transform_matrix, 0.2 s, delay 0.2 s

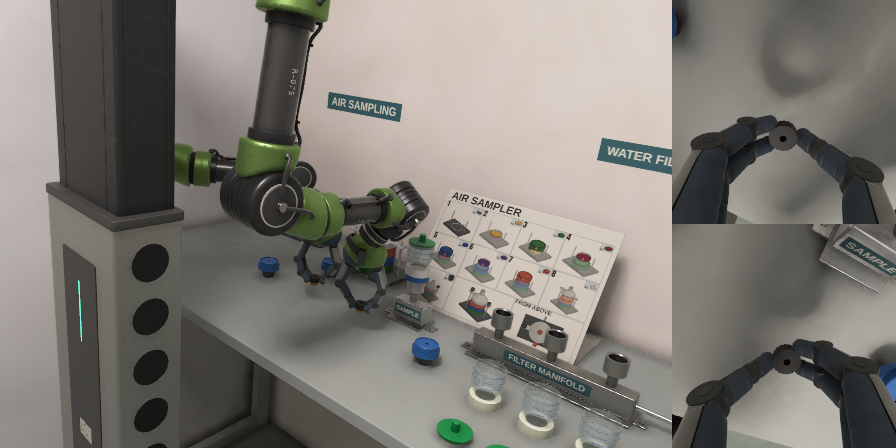R 326 -191 70, 2 -1 -100, 52 -85 2, 16, tips 0 -17 145, 12 17 146, -12 17 146. L 350 -28 66, -3 5 -100, 49 -87 -6, 16, tips 0 18 145, 12 -15 146, -12 -15 146. Base. Camera -529 -871 582, 71 64 -30, 69 -72 9
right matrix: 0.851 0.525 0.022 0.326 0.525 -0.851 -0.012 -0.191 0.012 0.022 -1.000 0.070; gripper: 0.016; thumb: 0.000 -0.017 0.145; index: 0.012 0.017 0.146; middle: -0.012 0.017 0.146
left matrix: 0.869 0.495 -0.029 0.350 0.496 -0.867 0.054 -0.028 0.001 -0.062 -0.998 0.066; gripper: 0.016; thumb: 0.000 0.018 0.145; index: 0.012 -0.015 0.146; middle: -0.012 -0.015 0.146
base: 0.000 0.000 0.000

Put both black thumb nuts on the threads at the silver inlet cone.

right matrix: 0.612 0.785 0.099 0.355 0.790 -0.613 -0.027 -0.166 0.040 0.095 -0.995 0.060; gripper: 0.001; thumb: 0.000 -0.005 0.140; index: 0.012 0.007 0.143; middle: -0.012 0.007 0.143
left matrix: 0.812 0.583 -0.031 0.446 0.584 -0.811 0.048 0.018 0.003 -0.057 -0.998 0.110; gripper: 0.002; thumb: 0.000 0.008 0.141; index: 0.012 -0.006 0.142; middle: -0.012 -0.006 0.142
